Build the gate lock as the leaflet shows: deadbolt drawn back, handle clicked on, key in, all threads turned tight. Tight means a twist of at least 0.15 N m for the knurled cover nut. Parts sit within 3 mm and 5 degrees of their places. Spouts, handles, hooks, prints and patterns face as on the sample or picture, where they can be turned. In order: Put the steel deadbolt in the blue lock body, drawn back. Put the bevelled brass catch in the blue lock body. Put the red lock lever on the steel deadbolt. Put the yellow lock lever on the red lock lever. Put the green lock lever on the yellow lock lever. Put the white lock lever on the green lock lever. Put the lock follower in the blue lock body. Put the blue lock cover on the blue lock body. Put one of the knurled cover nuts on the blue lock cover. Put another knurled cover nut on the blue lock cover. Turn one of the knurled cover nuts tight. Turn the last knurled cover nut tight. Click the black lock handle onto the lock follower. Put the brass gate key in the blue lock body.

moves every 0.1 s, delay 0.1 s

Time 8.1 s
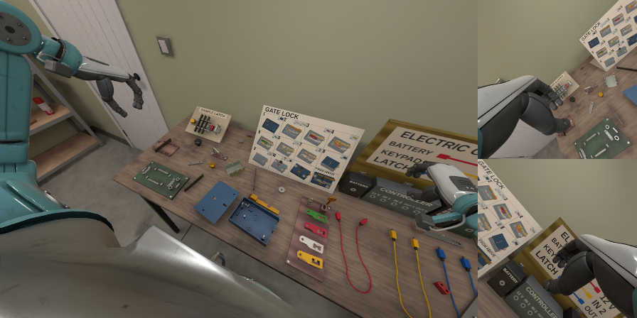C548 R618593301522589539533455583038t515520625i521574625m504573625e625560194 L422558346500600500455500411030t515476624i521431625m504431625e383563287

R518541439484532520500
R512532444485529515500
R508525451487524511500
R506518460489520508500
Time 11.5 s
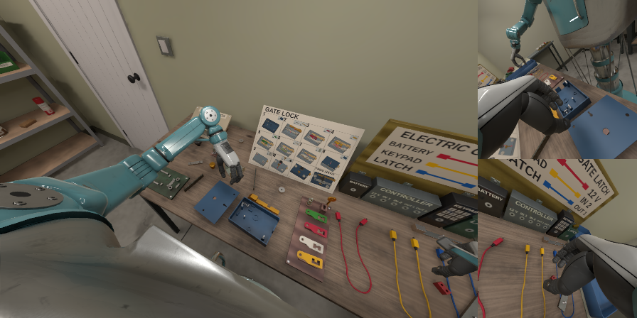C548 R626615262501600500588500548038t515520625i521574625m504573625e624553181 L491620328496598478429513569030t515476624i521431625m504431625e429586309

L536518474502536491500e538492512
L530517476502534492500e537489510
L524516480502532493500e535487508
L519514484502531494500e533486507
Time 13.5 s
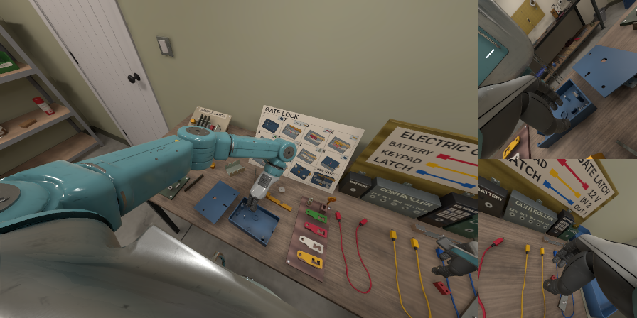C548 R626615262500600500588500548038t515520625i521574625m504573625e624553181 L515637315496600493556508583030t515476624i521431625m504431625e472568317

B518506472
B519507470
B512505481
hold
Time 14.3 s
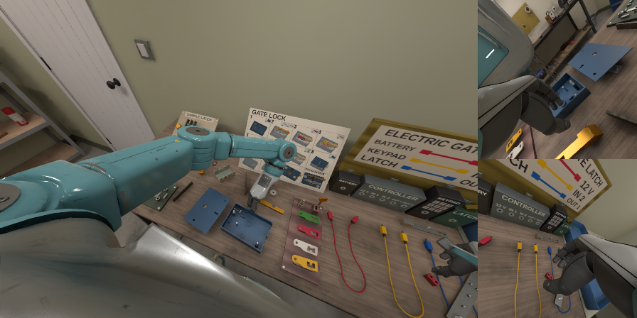C548 R626615262500600500588500548038t515520625i521574625m504573625e624553181 L515637315496600493556508583030t515476624i521431625m504431625e472568317

hold
R503502503501503500500 L500501504499499496500
R508506509501506500500 L500503510497498492500
R514511518502511500500 L500504515496497488500
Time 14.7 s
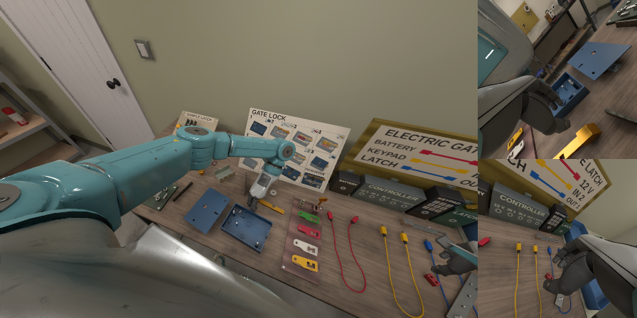C548 R627616264500600500589500546038t515520625i521574625m504573625e624554182 L515638316499600492555507583030t515476624i521431625m504431625e471568318

R519515523503515500500 L500505518495496485500
R521517526504517500500 L500506519495496484500
R523517527504517500500 L499507518495496485500
R523518527504518500500 L499509514497497488500
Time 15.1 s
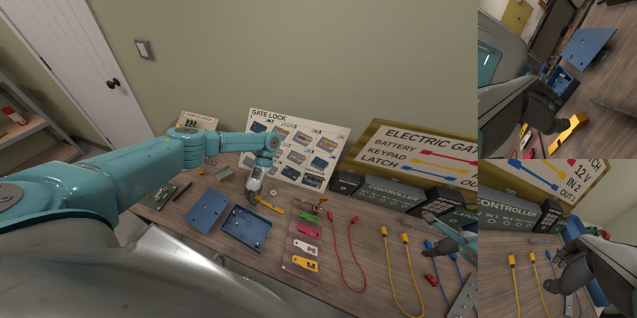C548 R634622273500600505597499526038t515520625i521574625m504573625e623564191 L515640323520597485552502586030t515476624i521431625m504431625e465570319

R523518527504518500500 L500509509498498492500
R523518528504518499500 L500506504
R523518528504518499500
R523518528505518500500e487512540
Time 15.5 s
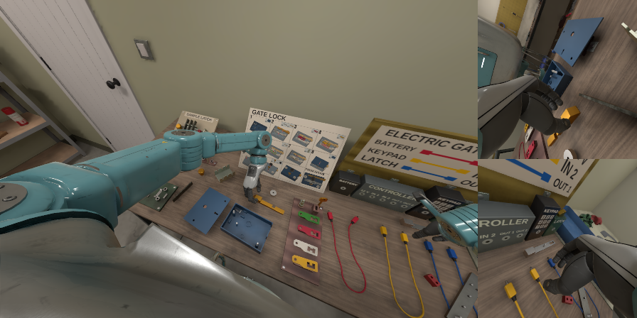C548 R644629285501600510600498500038t515520625i521574625m504573625e619573205 L516642326530594483550500587030t515476624i521431625m504431625e463571319

R523518528505518500500
R523517527504517499500
R521517525504516499500
R515515518503512499500
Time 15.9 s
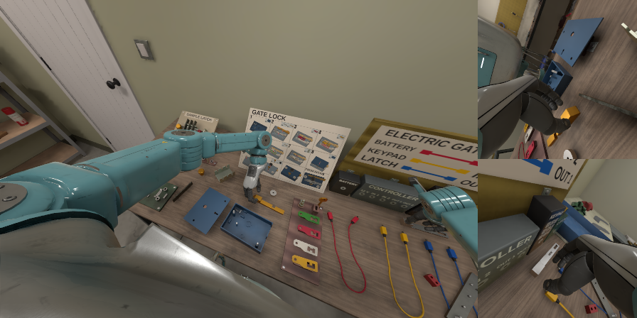C548 R654637296504599514597500475038t515520625i521574625m504573625e613578222 L516643326529594484550500587030t515476624i521431625m504431625e463571319

R508513510502507499500
R504507503
hold
R501500500500500500500
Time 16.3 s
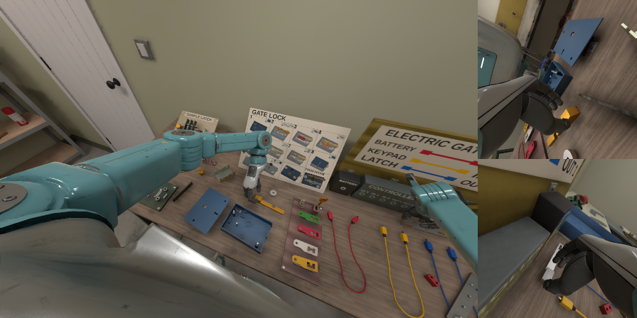C548 R657641300506598516594500467038t515520625i521574625m504573625e607578233 L516643326529594484550500587030t515476624i521431625m504431625e463571319

hold
hold
hold
R500507501 L501507500499499499500
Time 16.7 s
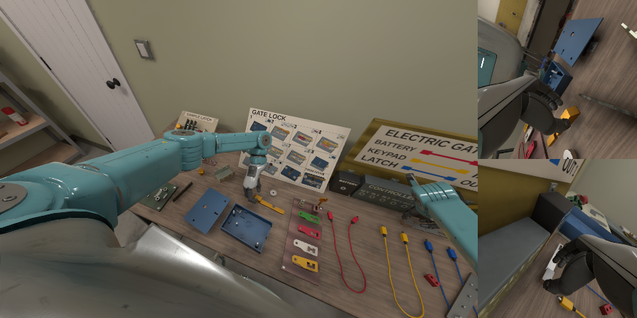C548 R657641300506599516594500467038t515520625i521574625m504573625e607578233 L516643326529594483550500587030t515476624i521431625m504431625e463571318

R500513501 L501514500
R499515501 L500516500
R500512500 L500513500
R500508500 L500508500
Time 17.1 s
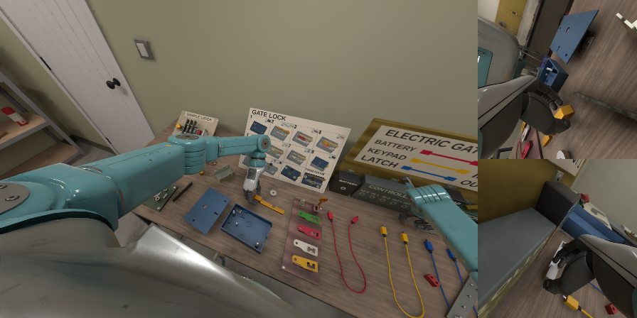C548 R657647300506599516594500467038t515520625i521574625m504573625e605579235 L516648326530594483549500587030t515476624i521431625m504431625e466574316

hold
hold
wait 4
Rt500506500i500496500m500496500 Lt500494500i500505500m500504500
hold
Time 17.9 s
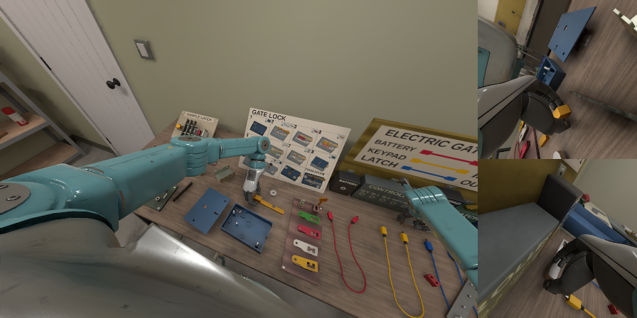C548 R657647301506598516594500467038t515520625i521574625m504573625e605579235 L516649326530594483549500587030t515476624i521431625m504431625e466574316

Rt500506500i500495500m500496500 Li500505500m500504500
Rt500505500i500495500m500496500 Lt500495500i500505500m500504500
Rt500500499i500496500m500496500 Lt500496500i500505500m500504500
Ri500495500m500496500 Lt500501500i500505500m500504500
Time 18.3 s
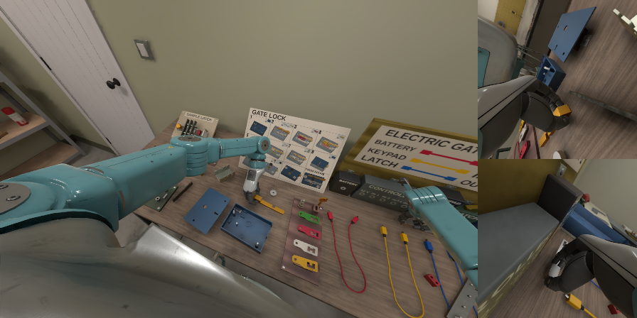C548 R657647301506598516594500467027t515526625i521568625m504568625e605579235 L516649326530594483549500587019t515470625i521437626m504436625e466574316

Rt500502499i500499500m500501500 Li500500499m500505500
Rt501511498i500496499m500499499 L500501500t501490497i500506498m500502499
Rt502519496i500492497m500497498 Lt503473490i499515494m500505497
Rt502522494i499489496m500494498 Lt505460482i499524490m500509495
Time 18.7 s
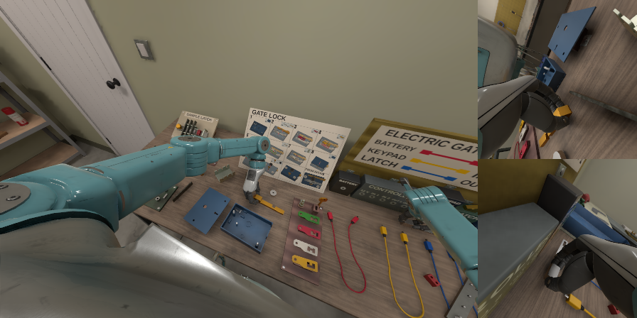C548 R657647301506599516594500467026t515526624i521566625m504567625e605579235 L516649326530594483549500587016t515470624i521439625m504439625e466574316

R500496500i499488496 L501498499501500502500t506459479i498526488m500512494
R500488500t502519494 L502493499503500505500t506460480
R500477500t502518495 L504486498505500509500i503528487
R500467500 L506482497507500514500t504462480
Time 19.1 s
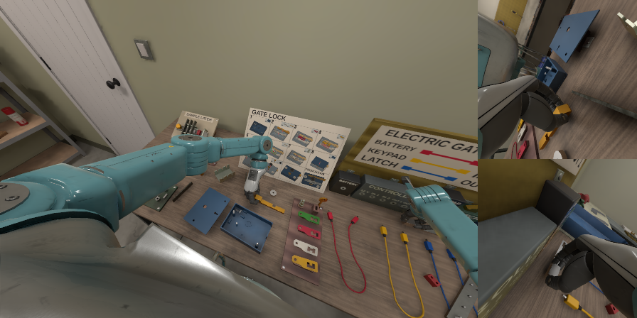C548 R657645300506599516594500467024t515528624i521567625m504567625e605579234 L516647326526596486549500587014t516467624i522439625m503438624e467573316

R495462498500497499500e517490484 L508479495509500516500
R485464495500493499500 L509479494510500517500
R472474490499488500500 L510479494510500517500
R462486486499483500500 L512480493510500517500
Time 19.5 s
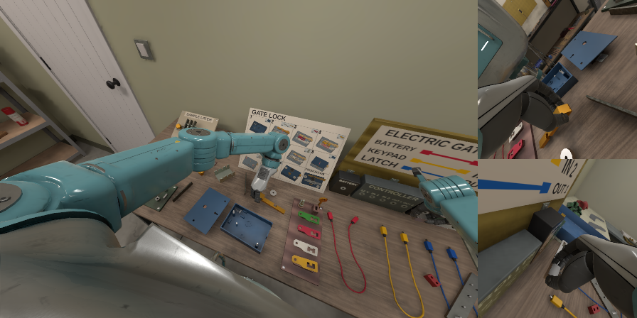C548 R653630299506598517596499473024t515528624i521567625m504567625e611576227 L518639324503600498549500587013t517467624i522439625m503438624e473569316

R458494484498480500500 L511478493509500516500e530485490
R458497485498480500500 L509473494507500513500e523483494
R461496487498480500500 L506471496504497508500
R464496490498480500500 L503475496502492504500
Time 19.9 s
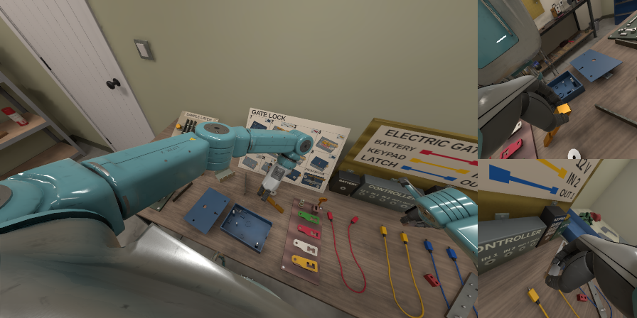C548 R636627293502599516600498500024t515528624i521567625m504567625e616576214 L522629323483598510549500587014t516467624i522439625m503438625e484563313

R469496493498480500500 L500481496500487501500t502462480m502513494
R472496496499480500500 L500487496499483500500
R475496497499480500500 L500492496499481499500
R477495498499480500500 L500495495500480499500
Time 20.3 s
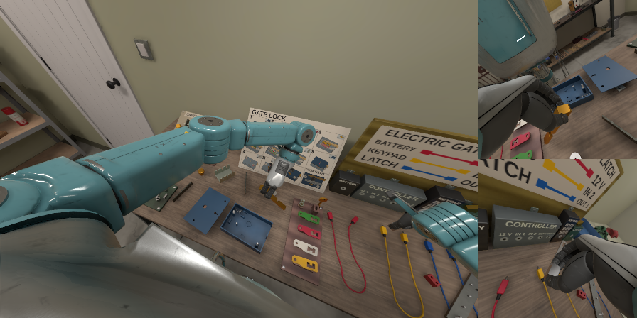C548 R623626290498599513596498528024t515528624i521567625m504567625e618575206 L522622321479597507530500595014t515467624i522439625m505437625e481560316

R479495499498480500500e506491492 L500496495500480500500
R480494499498480499500e506490493 L500497495499481500500
R480494500499480499500e505491493 L500498495499481500500
R480494500499480500500 L501498494500481499500
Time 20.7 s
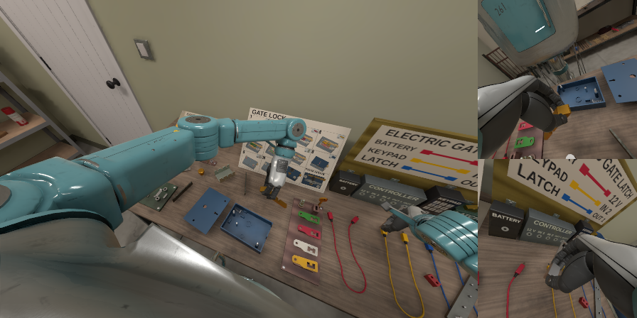C548 R613624290495599510582499558024t515528624i521567625m504567625e620571201 L522621318478597499499500600014t513467624i522440625m505436625e472562319

R480494500499480500500 L500498495500480499500t506462480i498526487m499516492
R480494500499480499500 L500498495500480499500e478501507
R480495500499480499500t501517495m500493497 L500499495500480500500
R481494500500480499500 L500498495500481500500
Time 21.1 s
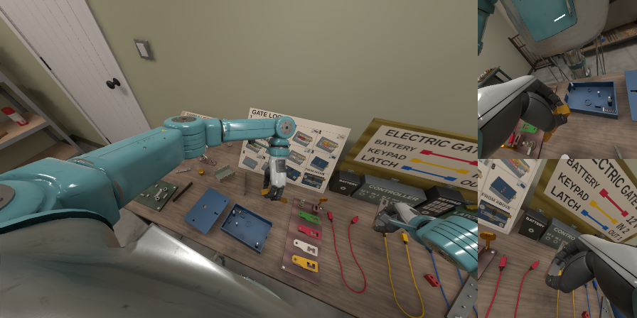C548 R606622289494600506565499576024t515528624i521567625m504567625e621569200 L523621316479598495474500597014t513467624i520439625m503437625e466563321

R481494501500480499500 L499499494499481500500
R480494501500480499500 L500498495500481499500
R479495500500480499500 L500499495500480499500
R480495499500480499500 L500498495500480500500
